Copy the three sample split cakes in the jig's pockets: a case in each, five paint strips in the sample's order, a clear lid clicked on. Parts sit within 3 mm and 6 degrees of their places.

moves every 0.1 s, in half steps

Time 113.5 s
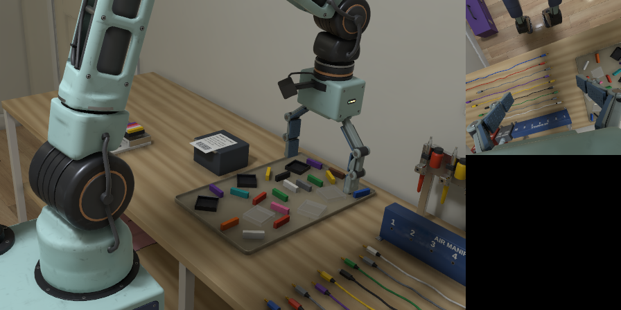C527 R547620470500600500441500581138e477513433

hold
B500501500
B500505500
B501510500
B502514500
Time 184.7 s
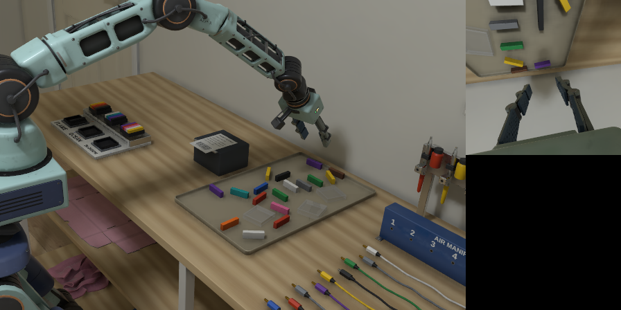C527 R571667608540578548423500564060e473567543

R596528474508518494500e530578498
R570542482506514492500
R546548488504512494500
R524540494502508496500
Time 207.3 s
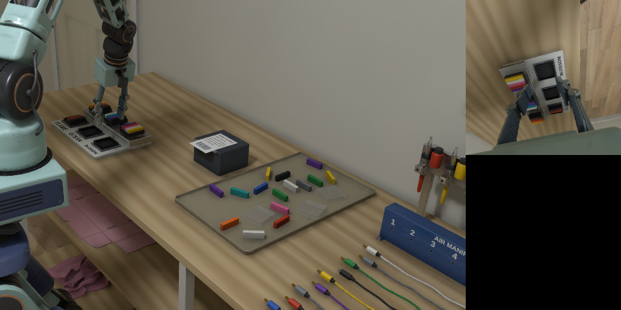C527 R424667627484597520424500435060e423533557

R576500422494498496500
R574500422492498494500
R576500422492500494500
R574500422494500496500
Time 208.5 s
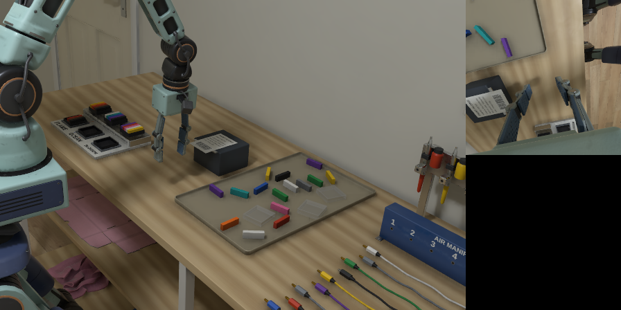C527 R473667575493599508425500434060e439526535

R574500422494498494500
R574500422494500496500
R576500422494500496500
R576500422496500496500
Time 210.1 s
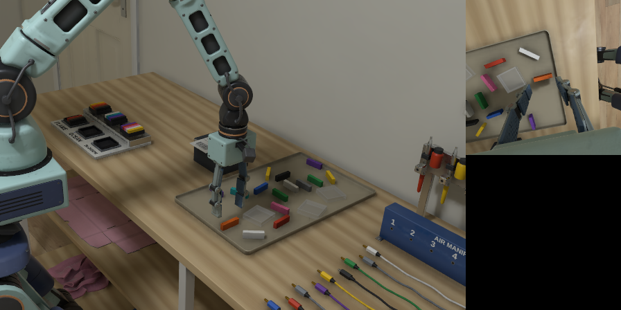C527 R509679535500600500425500434060e461536524

R498526500
R498530500
R500522500
R500516498
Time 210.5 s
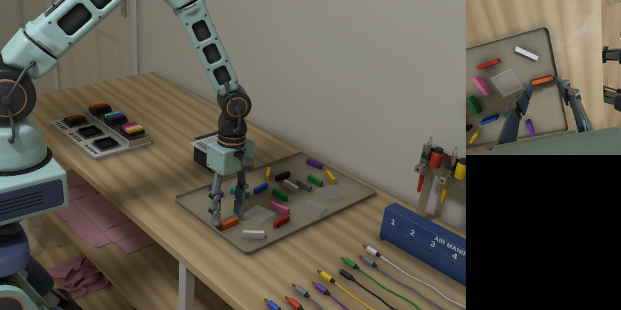C527 R509685535500600500425500434060e464540525

R502510500
R500506500
hold
hold
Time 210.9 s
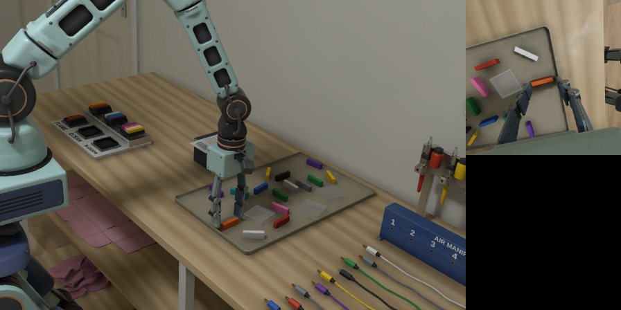C527 R509686535500600500425500434060e465541525

R500502500500500500486
hold
R500500500
hold
hold
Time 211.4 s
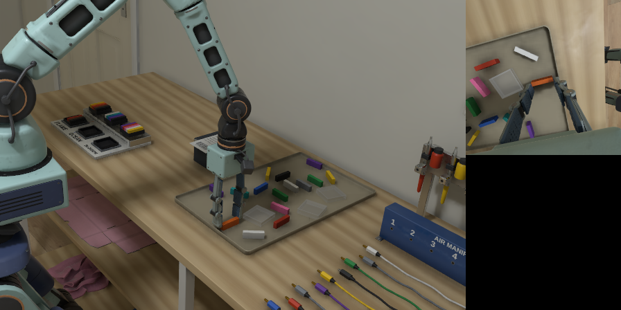C527 R509686535500600500425500434049e465541525

R500500500500500500495
hold
hold
R500492500
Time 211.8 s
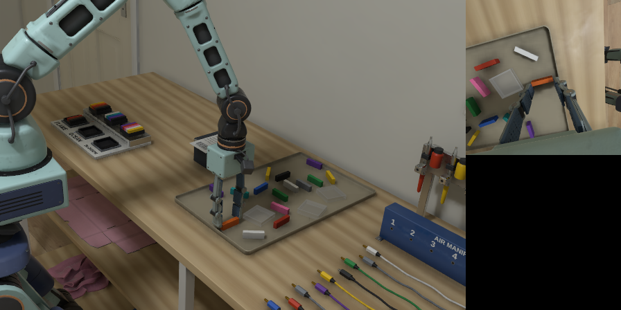C527 R509686535500600500425500434049e465541525

R500480500
R498464502
R496450506
R482440518
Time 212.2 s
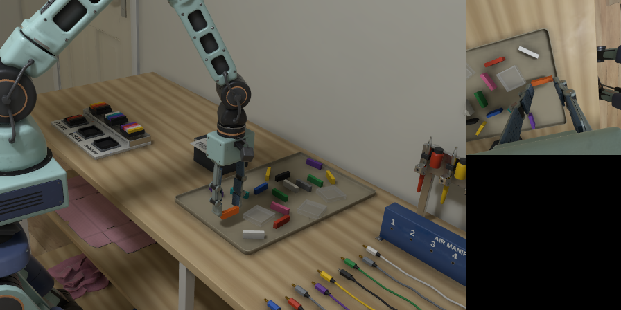C527 R508677536500600500425501434049e460536524

R466436534
R448448556
R434468570
R428486578
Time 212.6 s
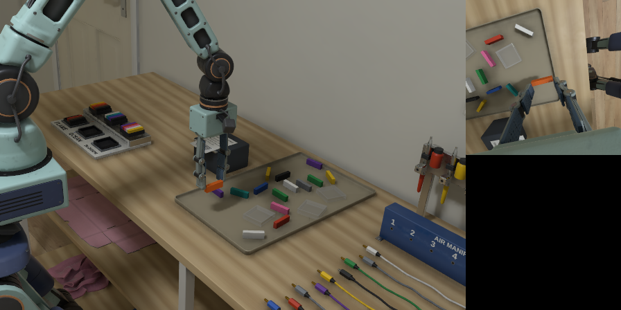C527 R496667549500600500425500434049e449528527

R426496578e456490540
R428500576e458496540
R430500576e462498534
R426500578502500502500e462498532
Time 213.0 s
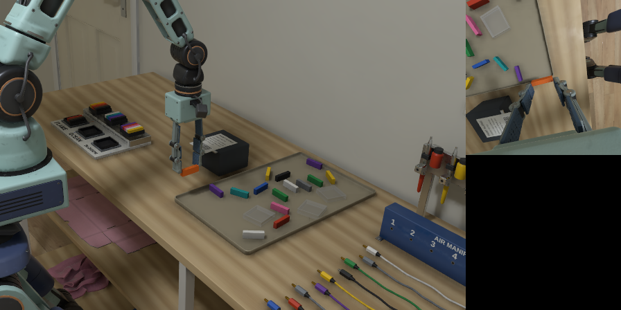C527 R481667566500600500425500434049e439526536

R426500578
R428500578
R428500578
R426500576
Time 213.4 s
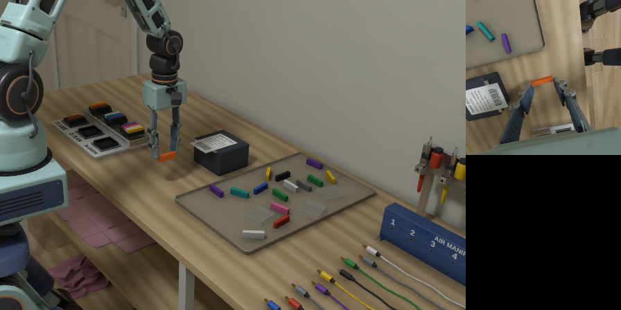C527 R465667584500600500425500434049e430527543

R426500578502502502500
R428500576
R430500576
R428500576e458514536
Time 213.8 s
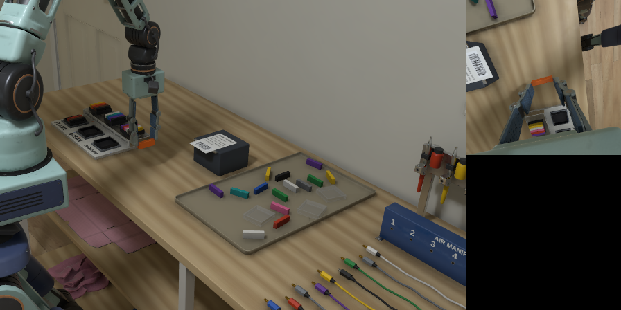C527 R451667598499600500424500435049e423529551

R426500576
R426500578502500500500
R428500576
R428500576
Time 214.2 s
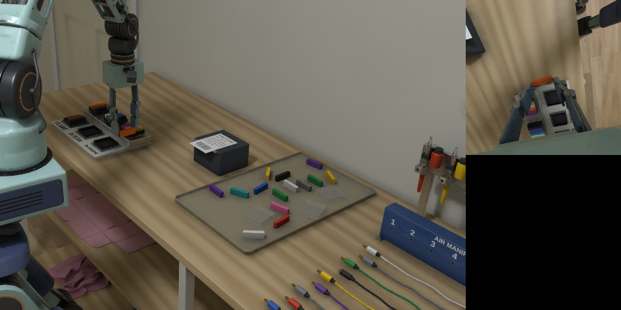C527 R433667618499600501424500435049e414533559

R426500576
R428500576
R428500576502500502500e460534534
R428500576
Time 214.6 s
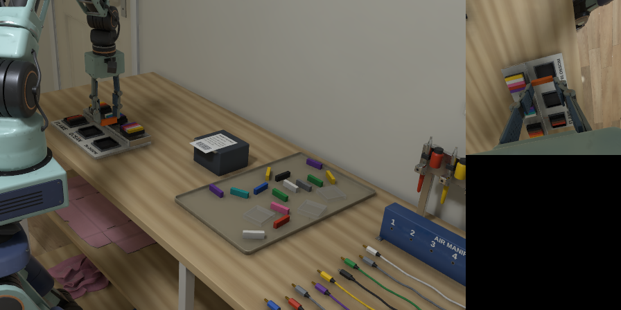C527 R418667635499600500424500435049e405540567

R428500576
R426500578
R426502576502502500500
R428500576
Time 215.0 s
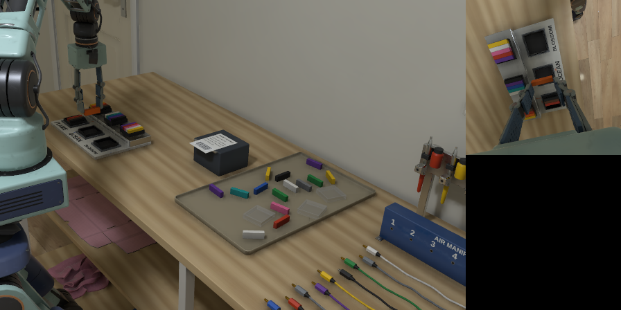C527 R401667652499600500424500436049e397551575

R430502576
R430510576
R432520572504500502500
R446532556
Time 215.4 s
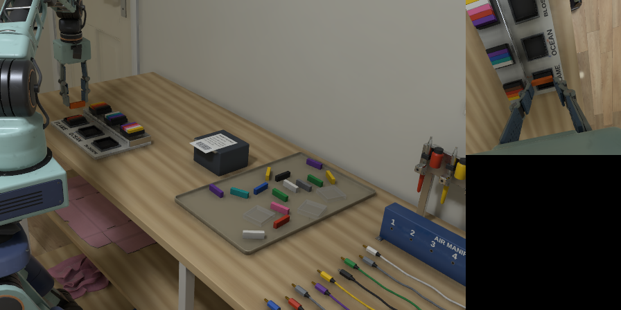C527 R387670668499600501423500436049e392570583

R462540538
R480536524
R492524512
R498512504
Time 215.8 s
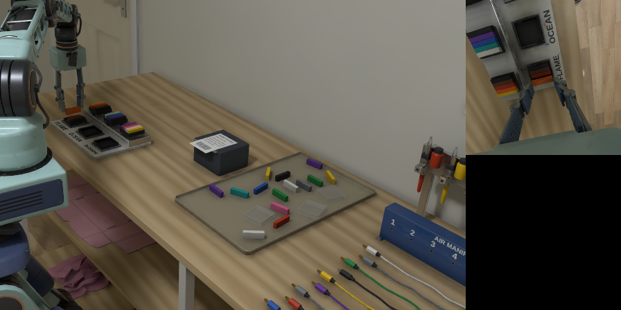C527 R383677672499600502423500436049e390583586

hold
hold
hold
R500502502498500498500
R502508502496500498500
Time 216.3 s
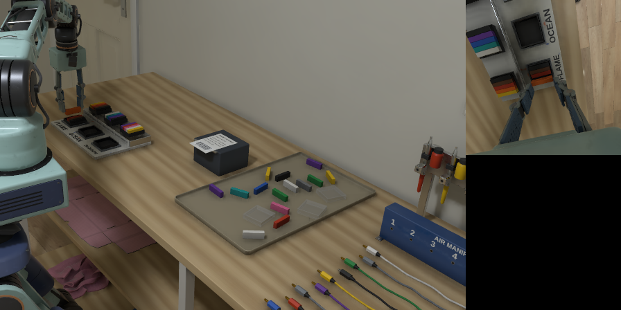C527 R383677672499600502423500436049e390584587

R502514498
R502514498498500500500
R500514500
R500516500
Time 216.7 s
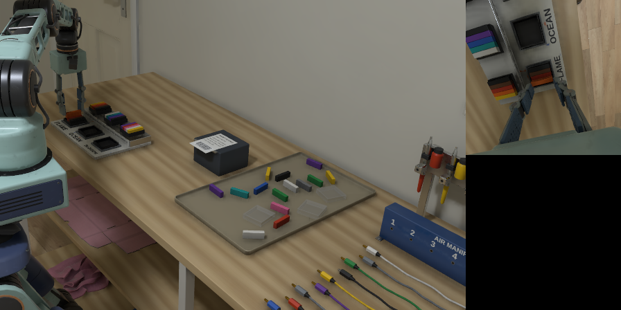C527 R383680672499600500423499436049e390589587

R500514500
R500512500
R500508500
R500506500
